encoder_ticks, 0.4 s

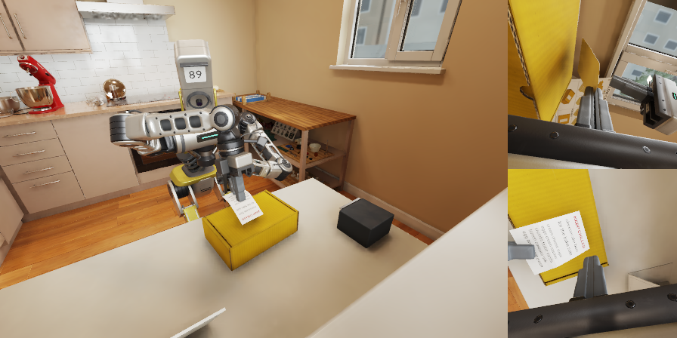R joints 119 22 -105 70 -72 88 -45, 553 -119 968, 21 1 -98, 98 2 21, 0. L joints 55 8 -73 119 -19 -84 -23, 466 -87 923, 94 -32 -8, 9 0 100, 0. Torso joints 241. Base. Camera 999 -370 1309, -74 49 -45, 57 82 -3
3407,2293,858,2841,1231,3050,1532,0,2676,2140,1213,3401,1829,1096,1783,0,241,0,0,2048

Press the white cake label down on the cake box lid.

3407,2294,858,2840,1231,3050,1532,0,2672,2143,1210,3397,1823,1103,1787,0,241,0,0,2048
